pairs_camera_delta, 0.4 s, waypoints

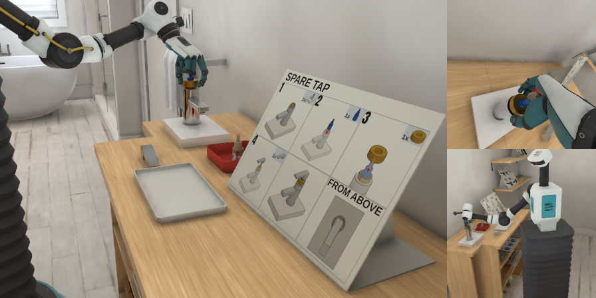R -101 -210 1359, -1 94 34, 90 16 -41, 53, tips 15 13 125, 24 81 126, 6 81 126, -10 40 66, -21 39 59. Base. Camera 1286, 0 -94 -34

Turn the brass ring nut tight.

position x=+0 y=+1 z=-1 rotation rx=+0.4 ry=-52.4 rz=-19.6 grip=-1 thumb thumb_x=+0 thumb_y=+0 thumb_z=+0 index index_x=+0 index_y=+0 index_z=+0 middle middle_x=+0 middle_y=+0 middle_z=+0 ring ring_x=-1 ring_y=+0 ring_z=+0 little little_x=+0 little_y=+0 little_z=+0 | base forward=+0 left=+0 turn_left=+0.0
